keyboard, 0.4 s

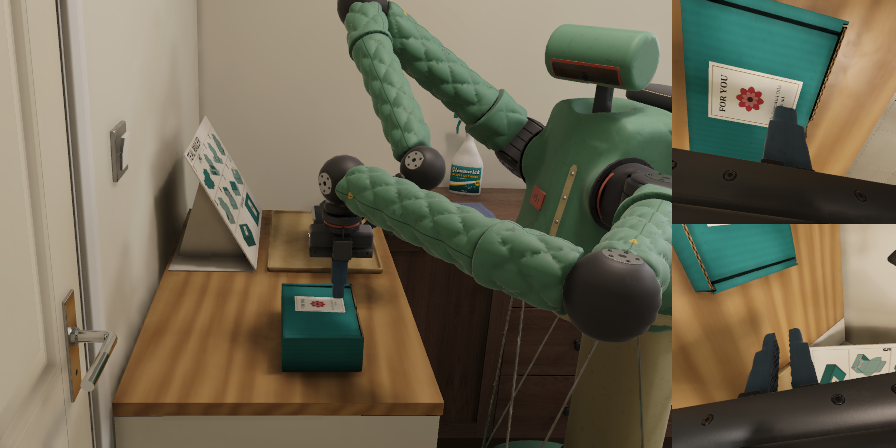R 36 508 1348, -70 71 -5, -71 -71 -5, 12. L 27 554 1205, 0 100 0, 100 0 8, 0. Camera 647, 1 33 94, 100 -4 0

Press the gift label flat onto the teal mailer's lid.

R> a4 r12 w15 z39 L> d1 r29 s14 z40
